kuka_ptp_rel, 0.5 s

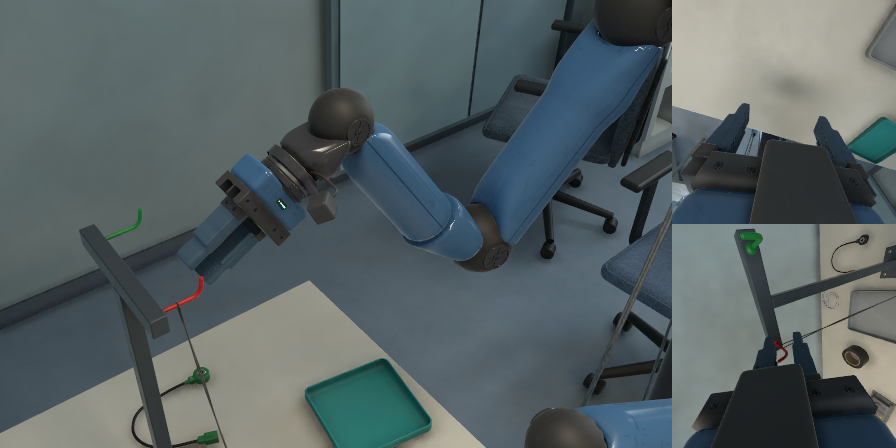R joints 24 26 119 12 -85 82, 644 -411 471, 86 -15 -49, -49 9 -87, 26. L joints -27 26 82 0 -108 27, 532 -10 181, 0 0 -100, 0 -100 0, 94. Torso joints 786. Camera 998 132 1022, -57 -54 -62, -69 73 0

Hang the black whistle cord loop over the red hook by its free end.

R: PTP_REL {A1 3.38, A2 -5.45, A3 13.07, A4 2.71, A5 -7.77, A6 -0.14}
R: GRIP(93.9)
L: PTP_REL {A1 0.03, A2 0.13, A3 -0.30, A4 0.02, A5 0.12, A6 -0.03}
